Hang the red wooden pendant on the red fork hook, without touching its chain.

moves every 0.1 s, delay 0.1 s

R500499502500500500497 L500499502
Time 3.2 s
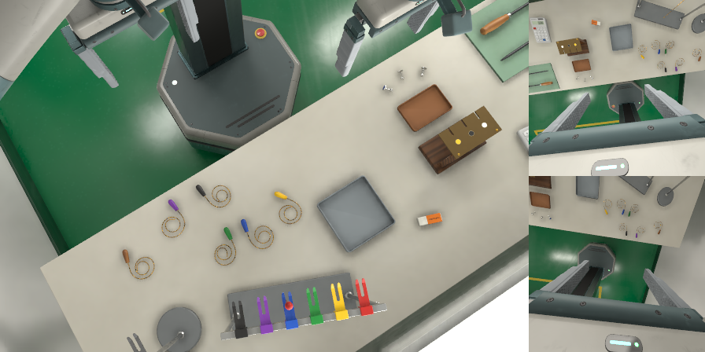C579 R457656325500600500416500446128e394628286 L545664334500600500416500446128e605618390

R502500499
R504501495499501500493e497500500
R510504486498502499500e495497502
R516507476497503499488e493494503
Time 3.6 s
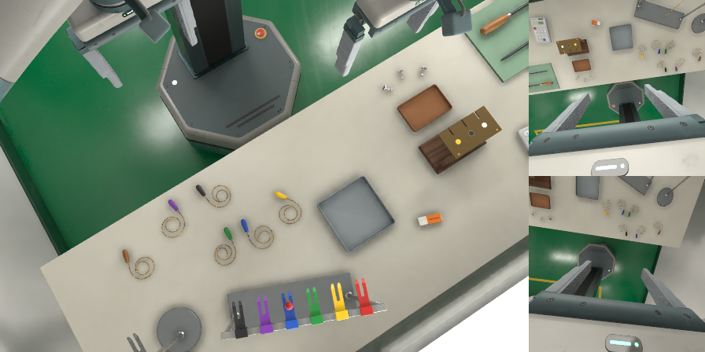C579 R458657324500600500416500446118e394629286 L544664334500600500416500446128e605618390

R523511464496505498500e491490505
R528514453495506498489e492485506
R532516445493507498500e494482505
R534517441493507497488e498480505
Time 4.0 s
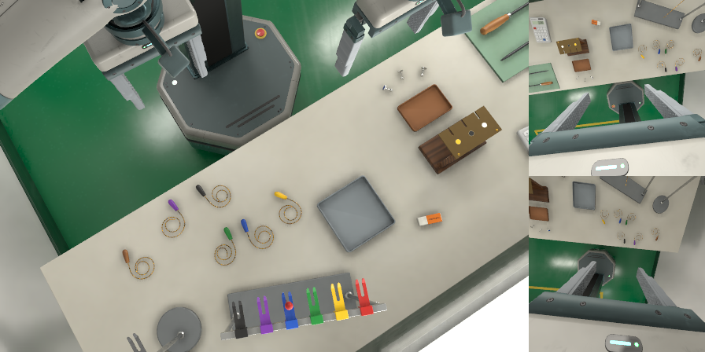C579 R466661311501600496413499451095e391624288 L544664334500600500416500446128e605618390

R535517439492508497500e505484502
R536517439492508497489e512493498
R536517438492508497500e519502494
R536517438492507497489e523508492
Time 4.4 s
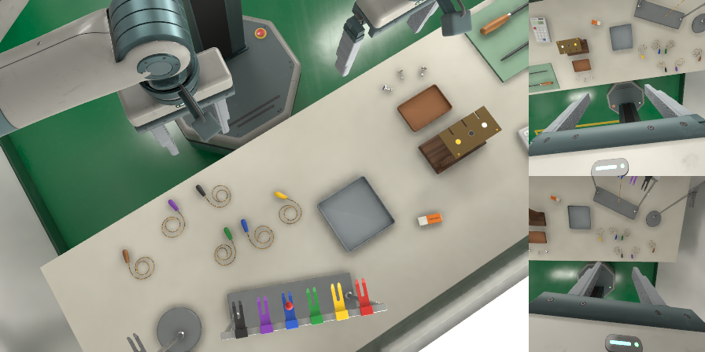C579 R477666292503599489409498459072e394621288 L544664334500600500416500446128e605618390

R536518438492507497500e526510491
R536518439492507497488
R536517440491508497500
R536518440492508497489
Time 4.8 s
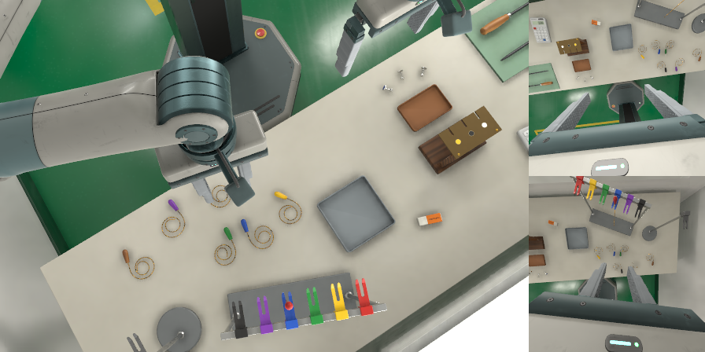C579 R487671275504598483406498465049e400623286 L544664334500600500416500446128e604618390

R536517440492508497500
R536518439492507497489
R536519439492507497500
R535522439492507497493
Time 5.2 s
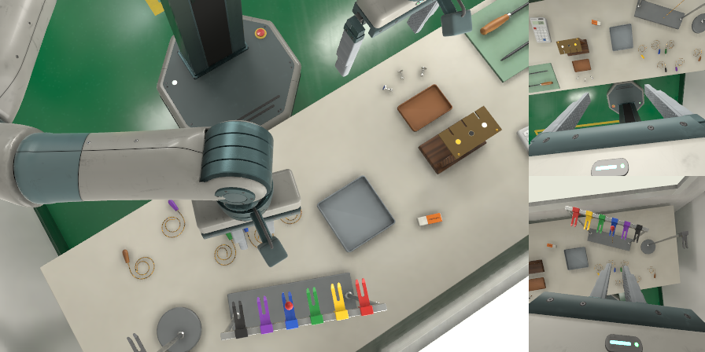C579 R498677256505597476404498473027e410626283 L545664334500600500416500446128e605618390

R532523443492507497500
R528524450493506497500
R521521461494505498500
R515516474
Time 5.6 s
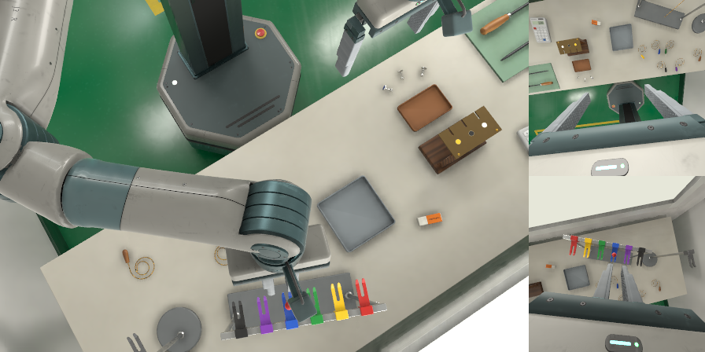C579 R509685237505595469402499481020e423631282 L545664334500600500416500446128e605618390

R509509485
hold
R502501498
R501500501
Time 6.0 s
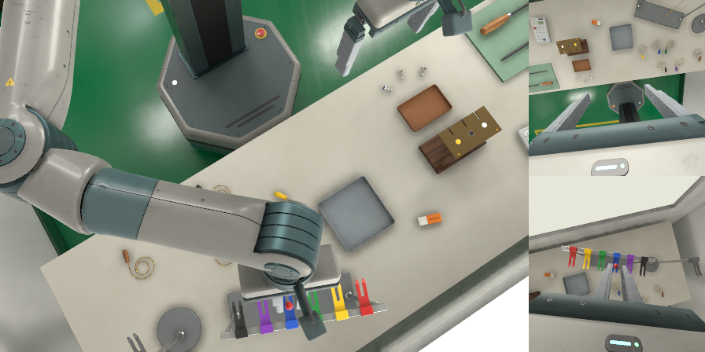C579 R511688233505594467402499482020e426633282 L545664334500600500416500446128e605618390

hold
hold
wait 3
R499498503
R499497503
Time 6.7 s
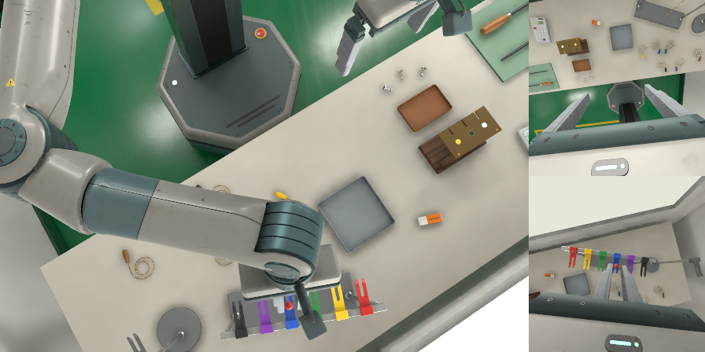C579 R511688233506594466402500482020e426633282 L545664334500600500416500446128e605618390

hold
R500498502
hold
hold
R500500503
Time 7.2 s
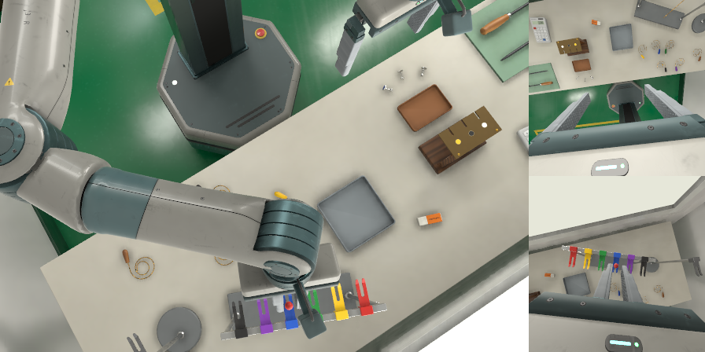C579 R511688234506594466402500482020e426633282 L545664334500600500416500446128e605618390

R500501505
R500505505500499499500
R500511503e502504499
R501519499
R501526494
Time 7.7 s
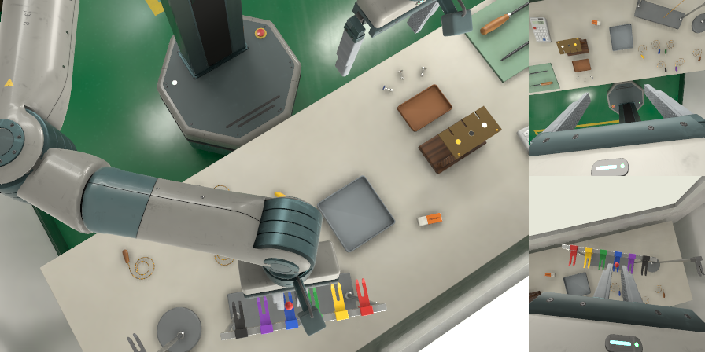C579 R511690235507594466402500481020e425634282 L545664334500600500416500446128e605618390

R502531491
R502531490
R502525492
R501518495
